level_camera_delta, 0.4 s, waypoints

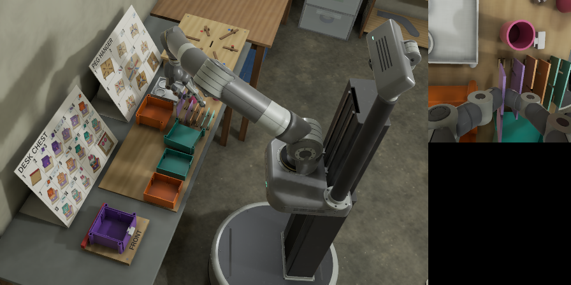R 7 1503 1479, 15 99 -4, 95 -16 -28, 0, tips 0 -7 173, 30 96 175, 0 12 176, -30 98 175. Base. Camera 1608, 7 77 63, 100 -9 0

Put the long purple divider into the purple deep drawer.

R475443434500480501500t500528481i500498501m500455468r500497501 B500500500
